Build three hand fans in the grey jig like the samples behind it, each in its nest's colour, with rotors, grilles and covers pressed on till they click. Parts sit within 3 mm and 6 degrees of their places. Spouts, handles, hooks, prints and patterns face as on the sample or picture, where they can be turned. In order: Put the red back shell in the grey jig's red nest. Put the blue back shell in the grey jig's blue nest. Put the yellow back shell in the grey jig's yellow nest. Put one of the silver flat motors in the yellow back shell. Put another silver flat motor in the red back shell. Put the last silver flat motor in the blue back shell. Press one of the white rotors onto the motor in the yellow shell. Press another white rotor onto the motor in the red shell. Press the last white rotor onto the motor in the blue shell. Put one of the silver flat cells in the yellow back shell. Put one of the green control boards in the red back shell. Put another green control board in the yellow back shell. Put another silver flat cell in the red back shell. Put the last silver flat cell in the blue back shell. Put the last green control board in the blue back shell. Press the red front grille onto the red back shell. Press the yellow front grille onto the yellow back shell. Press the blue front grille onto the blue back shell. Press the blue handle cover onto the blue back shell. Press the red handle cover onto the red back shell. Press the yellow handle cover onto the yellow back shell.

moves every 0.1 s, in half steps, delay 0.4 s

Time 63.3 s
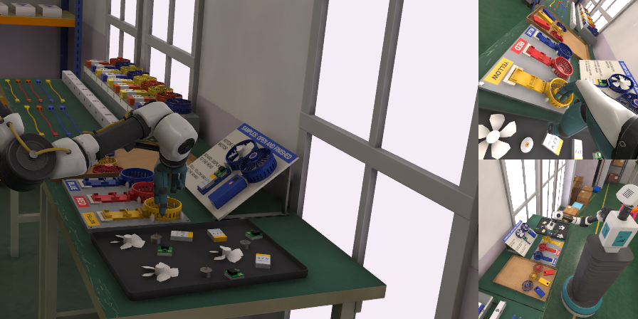C516 R467647632501600500483500598053t515515625i524583626m506584626r490540566l478539559e406606568

Rt500502500i500498500m500498500r499500500
Rt500507499i500495499m500496499r500500499
Rt500499500i500501500m500501500r500500501
Ri500501500m500499500
hold
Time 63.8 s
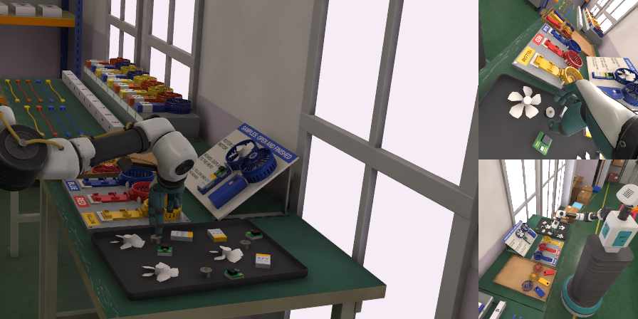C516 R467652616500600500478500598040t515519625i524574625m506575625r490540566l478539559e406599554

Rm500499500
hold
hold
hold
R499506504
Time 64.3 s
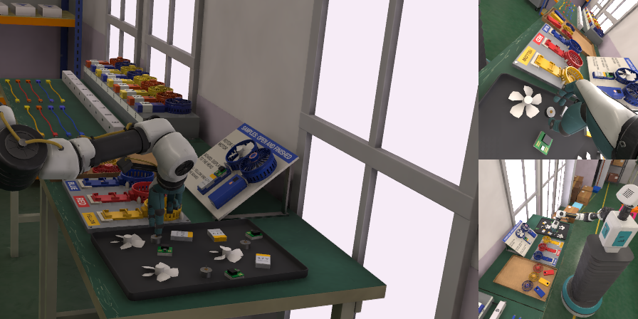C516 R467652616500600500478500598036t515521624i524573625m506572625r490540566l479539559e406599554

R498516506
R498522506
R499522504
R499522502
R498520501
R498512501
hold
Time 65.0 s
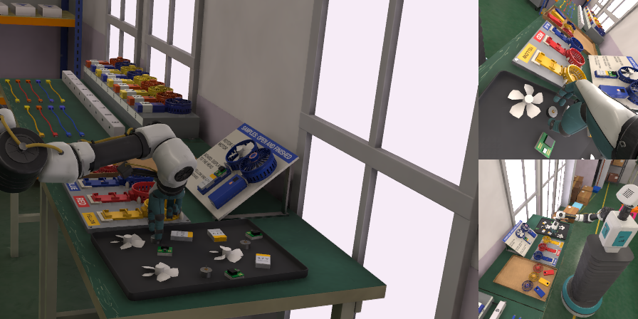C516 R467657617500600500478500598036t515521624i524573625m506572625r490540567l479539559e406602557

Rt499501500
hold
hold
R498498499t500505500i500496500m500496500
R498492499
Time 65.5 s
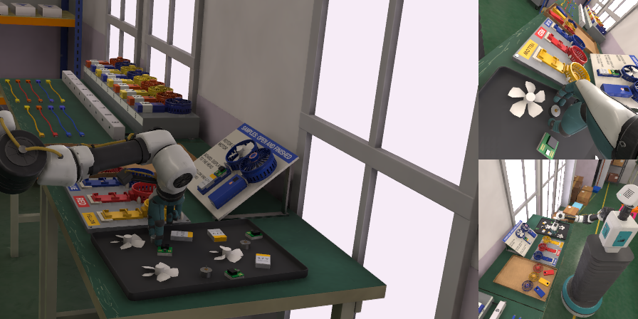C516 R467659617500600500478500598037t515521624i524572625m506572625r490540567l479539559e405603559

R499492502i500495500m500496500
Rt500504500i500496500m500496500
Ri500496500m500496500
Rt500503500i500496500m500496500
Rt500504500i500496500m500496500
R498492501i500495500m500496500
R497476505t500499500i500501500m500496500
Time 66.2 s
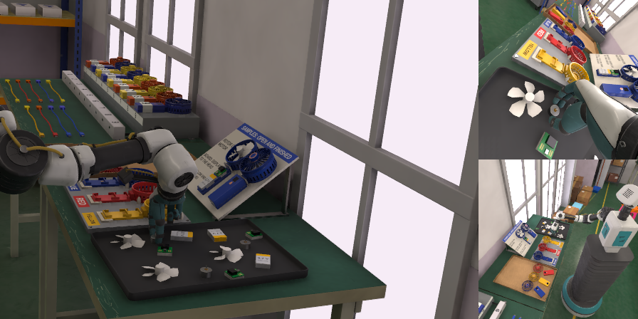C516 R468659617500600500478500598026t515526624i524567625m506567625r490540567l479539559e405603558

R494456513i500501500m500495500
R486444544m500498500
R479444577t500506499i499495499m500499499r500500499
R473456602t500511498i499493499m500499499r500500497l500500498
R470470612t501512497i499493498m500498498
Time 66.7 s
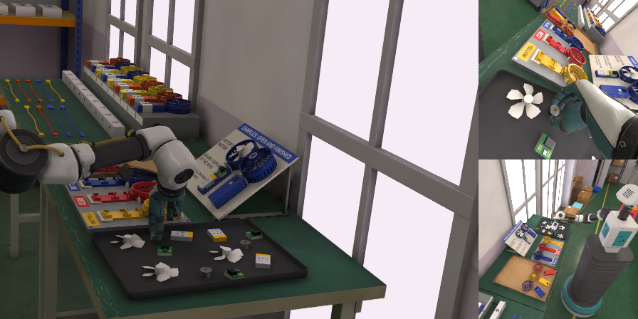C516 R467656618500600500478500598021t515527625i524564626m506561625r490540567l479539559e406602558

R469480616t500503501i500496501m500497501r500500501l500500501
R470486612i501498501r500500502
R470488612t499498502i501498501m500498501
R470488612t500503500i500494500m500495500
R468486613t500505500i500494500m500495500
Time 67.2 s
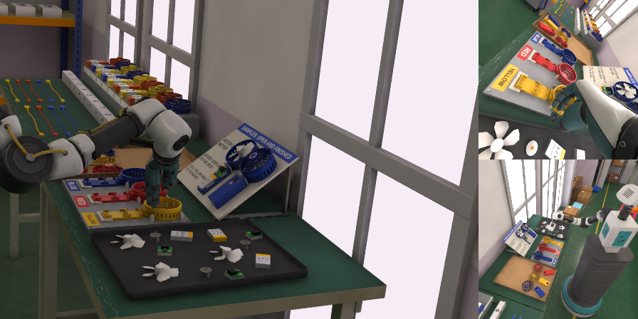C516 R461646640500600500478500598006t516537622i523558624m506558624r490540564l479539557e405608571

R468486613t500505500i500494500m500495500
R468488613t500504500
R468488613t500504500m500499500
R468492612t500505499i499497499m500498499r500500499l500500499
R470496610t501509497i498496498m500496498r500500497l500500497
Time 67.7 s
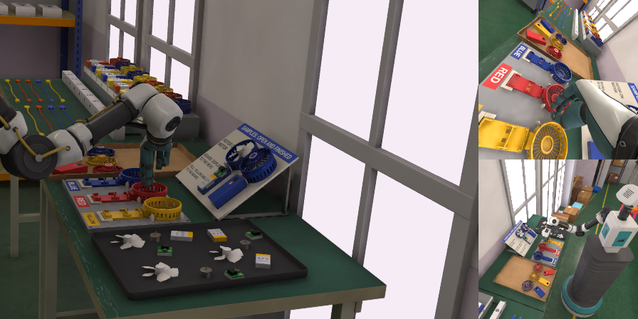C516 R454643669500600500478500598000t515538624i524553626m506552625r490540566l479539560e398613602

R469510608
R472526598t500503499i500499499m500498499r500500497
R480540567t500503499i500498499r500500497l501501498
R490544530r500501498
R497530505r500501498
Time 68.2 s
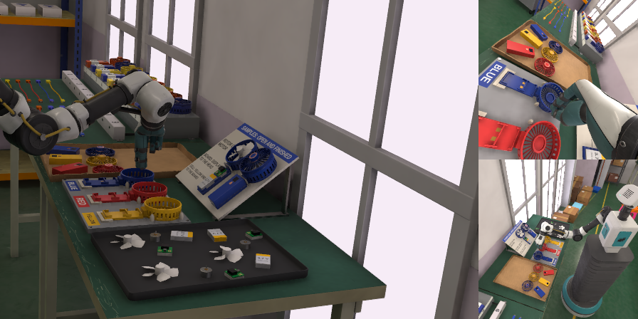C516 R446642698500600500478500598000t515542624i523550625m506550625r490540565l478539558e392607628

Rl500500499
hold
hold
hold
hold
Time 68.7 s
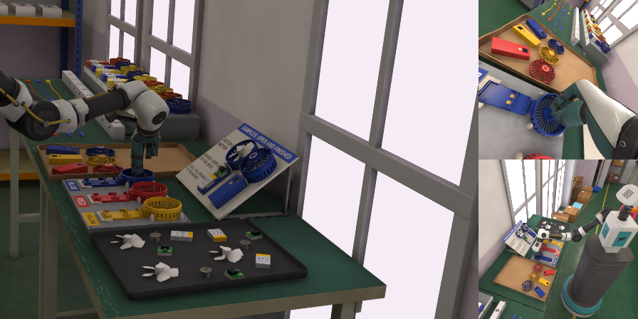C516 R443651710500600500478500598000t515542624i524550625m506550625r490541561l479540555e390601638

hold
R499476498500502500500t500501499i499500500m500500499
R501458488500506500500t500493500i500508501m500509501r500500502l500500502
R509458457500514500500t500483501i501516501m501516501r500501503l500499504
R517472422500522500500t500481501i501517501m500520501r500500504
R523484399500524500500i500515500m500515500r500500502
R524492395500522500500i499509499r500500502l500500501
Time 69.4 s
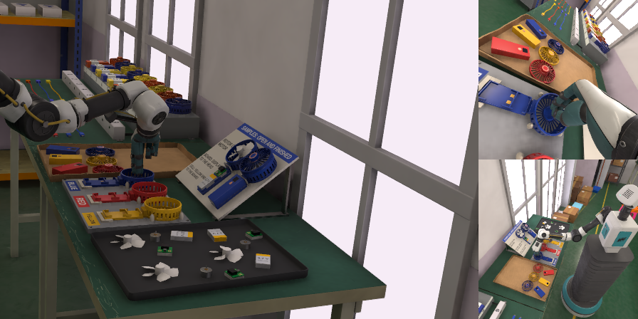C516 R443650710500600500478500598000t515541624i524551625m506550625r490541561l479540555e390601637

R525498393498520499500r500500502
R524500397498520501500
R524502397499520502500r500499501l501500501
R524502395500520500500
R524502395500518500500
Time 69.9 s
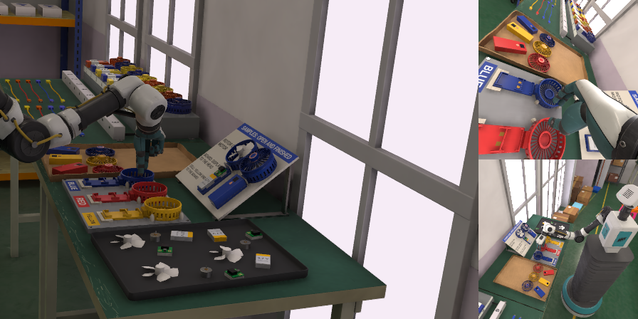C516 R448644691500600501495499600034t515522625i524571626m507572626r490541565l478539559e388612623

R524502397500518500500
R526502395500518500500
R526502395500520500500
R524502395498520499500
R524504397498520499500
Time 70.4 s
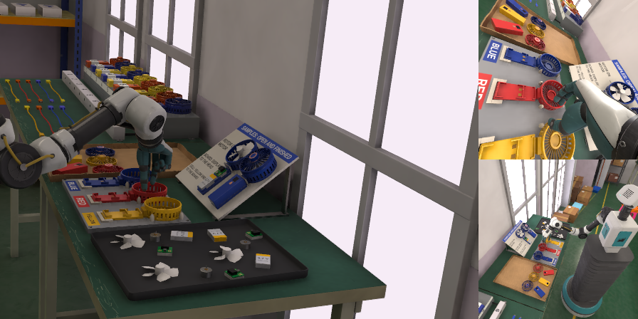C516 R455645663500600500513500599036t515522625i523573625m507573626r490540566l479539560e391618597

R523508400500522500500
R523514407500522500500
R517520428500520500500
R510522455500516500500
R503514480500510500500
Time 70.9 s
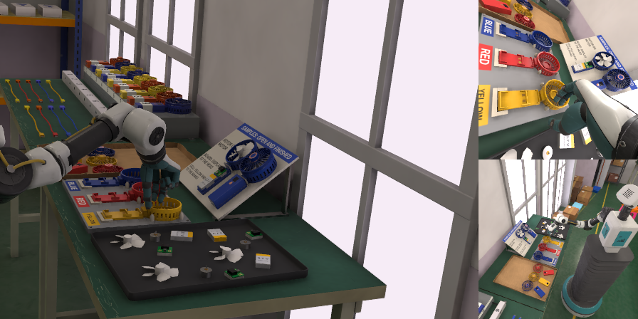C516 R462646636500600500530500595036t515522625i523573625m507573626r490540566l479539560e396612564

hold
hold
hold
hold
hold
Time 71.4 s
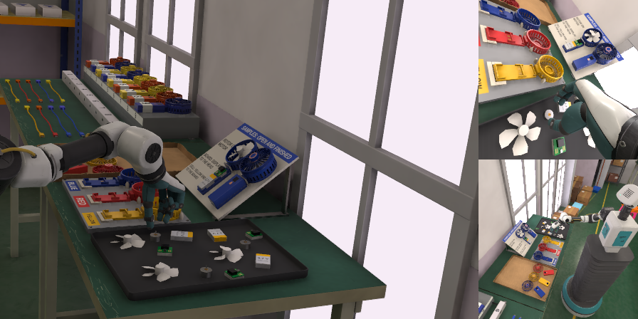C516 R466651620500600500545500589036t515522625i523573625m507573626r490540566l479539560e396602546

hold
R499498502
hold
hold
R499498502
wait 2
R498506499500502500500
R497516497
R497522497
R496522499
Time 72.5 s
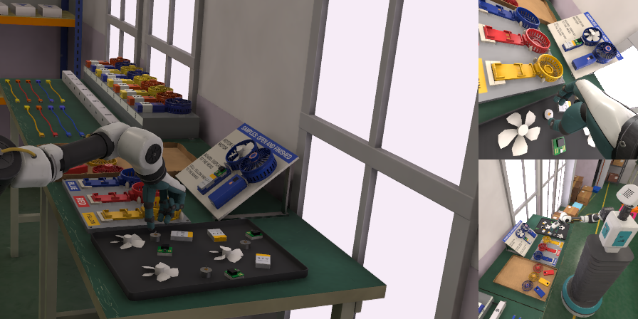C516 R467651620500600500545500589036t515522625i523573625m507573626r490540566l479539560e396602546

R498522501
R499520502
R499512504
hold
hold
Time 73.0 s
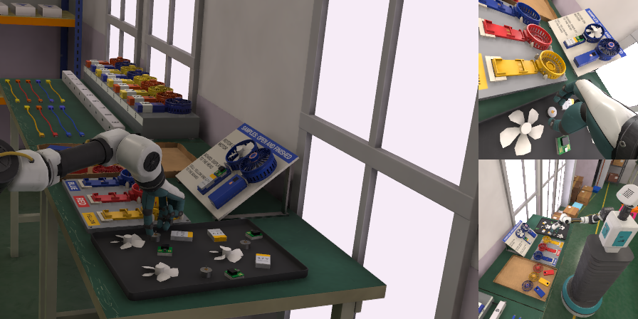C516 R466655619500600500546500589036t515522625i523573625m507573626r490540566l479539560e395604547

hold
Rt500507499i500495500m500494499
hold
Rm500494500
Rt500504500i500495500m500495500
Ri500495500m500496500
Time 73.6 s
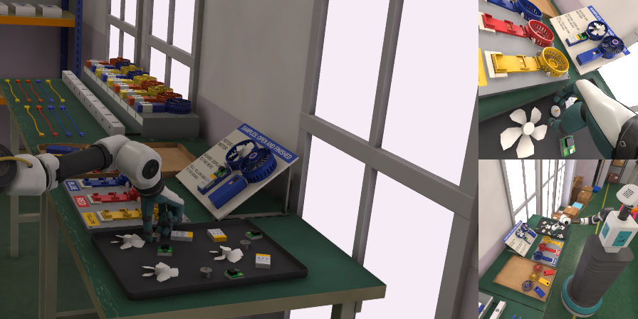C516 R466659619500600500546500589036t515522625i523572625m507572626r490540566l479539560e393606549

Rt500498500m500495500
Ri500495500m499500500
Rt500503500i500499500m500499500
Rt501510498i500498499m500498499r500500498l500500498
Rt501511498m500496499r500500497
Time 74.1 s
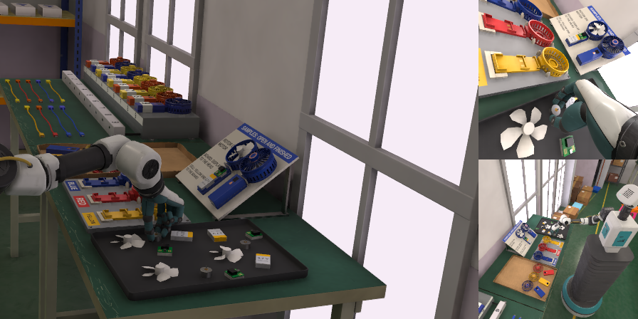C516 R466659619500600500546500589021t515529624i523565625m507564625r490540566l479539560e393606549

R499486504t501507499m500497499l500500497
R498464508t500506499i499495499m499496499r500500497
R498446531m500495498r500500497l501500498
R499442564t500507498l501500498
R499450595501502498500r500500497l500501498
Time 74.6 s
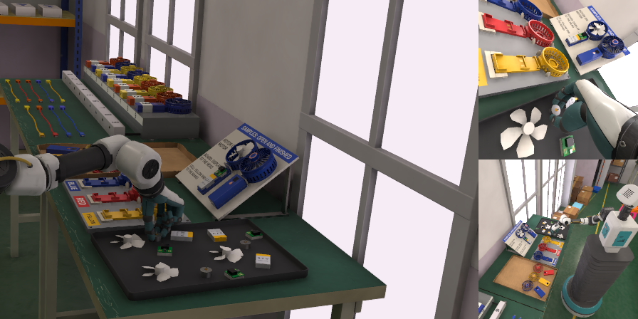C516 R466659619500600500546500589019t515530624i524564625m507564625r490540564l479539558e393606549

R500462610t501508498l500500498
R499480612t501509498r500500497l500500498
R501496612r499501498l500501498
R498514591r499501498l500501498
R498530555
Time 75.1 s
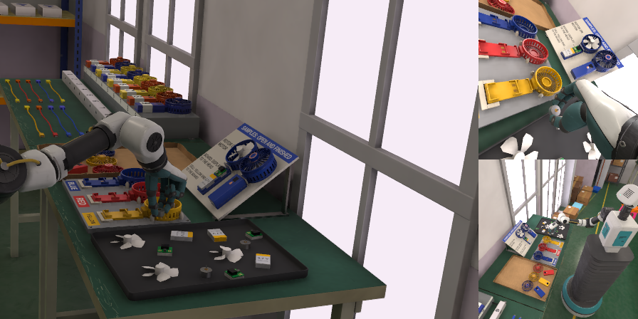C516 R466647633501600501546499589019t515529624i523563625m507563625r491540560l479540555e395611559

R499530520t501510497r500501498l500501498
R498514506500500500500
Rr500501499
Ri499495498m499495498r500502499
hold
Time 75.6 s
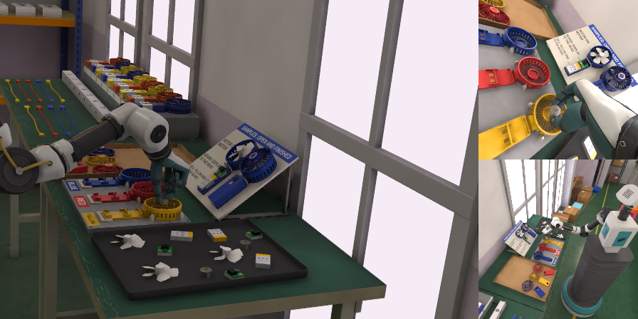C516 R467650655500600500546500589019t515529624i524563625m507563625r490541558l479541552e392618590

hold
hold
hold
hold
hold
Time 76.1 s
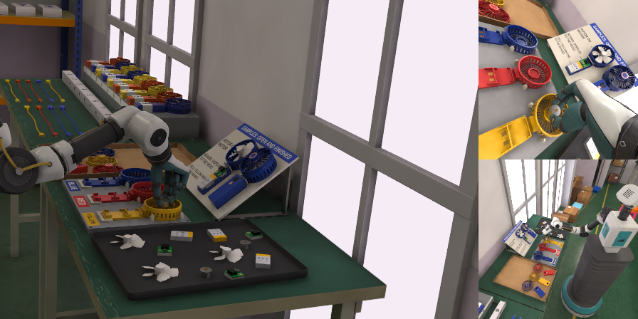C516 R467651655500600500546500589019t515530624i523563625m506563625r490543556l478542551e392619591

R499496498
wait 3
R495498497
R493502494
R493508494
R497512497
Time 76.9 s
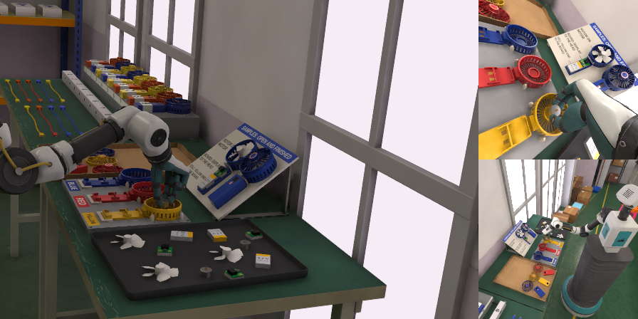C516 R467651655500600500546500589019t515530624i523563625m506563625r490543556l478542551e392619591

R498514499t500510498i500495499
R498514501
hold
hold
hold
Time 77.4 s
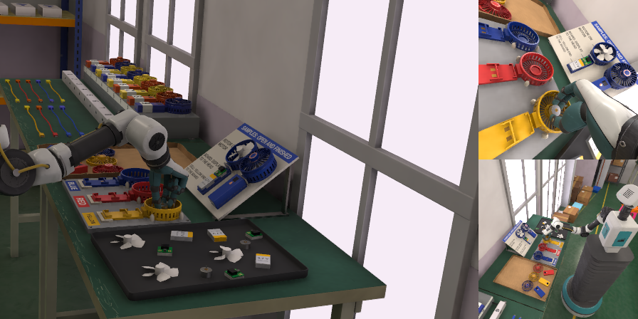C516 R466654654500600500546500589019t515530624i523563625m506563625r490543556l478542551e391619590

R496498499t500507498i499496499m500497499
R496496499t500502500i500499500m500499500
R496494499t500499500i500501500m500501500
Rt500497500i500503500m500503500
Rt500497500i500503500
hold
Rm500502500r500499502l500499501
